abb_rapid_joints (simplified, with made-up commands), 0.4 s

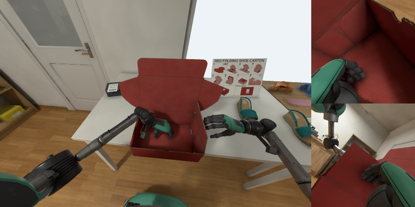R joints 15 38 -8 81 126 -91 -91, 408 -201 920, -2 76 -64, -1 64 76, 75, tips 15 2 125, 21 90 125, 4 94 126, -12 92 122, -27 92 108. L joints 31 24 -45 93 62 -68 -46, 428 11 797, 1 -1 -100, -12 99 -1, 57, tips 16 -9 124, 21 -82 125, 4 -82 125, -13 -83 121, -28 -85 109. Torso joints 296. Base. Head 7 39. Camera 113 10 1357, 72 10 -69, 12 -99 -1
T_ROB_R: MoveAbsJ [14.9,38.4,-7.7,80.8,125.8,-90.9,-90.7], v10, fine, tool0;
T_ROB_R: g_MoveTo 74.9;
T_ROB_R: Set_thumb [14.6,2.4,124.6];
T_ROB_R: Set_index [21.1,90.4,125.3];
T_ROB_R: Set_middle [3.6,94.2,125.6];
T_ROB_R: Set_ring [-12.1,91.6,121.7];
T_ROB_R: Set_little [-27.3,92.4,107.5];
T_ROB_L: MoveAbsJ [31.0,24.5,-44.7,92.6,61.6,-67.8,-45.8], v10, fine, tool0;
T_ROB_L: g_MoveTo 57.4;
T_ROB_L: Set_thumb [16.4,-9.3,123.9];
T_ROB_L: Set_index [21.0,-81.5,125.1];
T_ROB_L: Set_middle [4.3,-81.8,125.1];
T_ROB_L: Set_ring [-13.0,-83.1,121.3];
T_ROB_L: Set_little [-27.6,-85.2,109.3];
Set_torso [296.4];
Set_base [0.0,0.0,0.0];
Set_head [7.1,39.2];

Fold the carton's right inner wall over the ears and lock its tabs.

T_ROB_R: MoveAbsJ [15.7,39.9,-14.2,91.2,116.8,-80.7,-83.7], v150, fine, tool0;
T_ROB_R: g_MoveTo 74.7;
T_ROB_R: Set_thumb [14.8,3.1,124.1];
T_ROB_R: Set_index [21.0,90.4,125.5];
T_ROB_R: Set_middle [3.7,92.9,124.9];
T_ROB_R: Set_ring [-12.2,91.9,121.7];
T_ROB_R: Set_little [-27.3,92.5,107.5];
T_ROB_L: MoveAbsJ [30.1,24.4,-44.7,90.8,62.1,-66.5,-47.8], v20, fine, tool0;
T_ROB_L: g_MoveTo 54.8;
T_ROB_L: Set_thumb [15.4,-11.6,124.3];
T_ROB_L: Set_index [21.0,-81.7,125.2];
T_ROB_L: Set_middle [4.2,-81.7,125.6];
T_ROB_L: Set_little [-27.5,-85.2,109.3];
Set_base [0.1,-0.1,0.0];
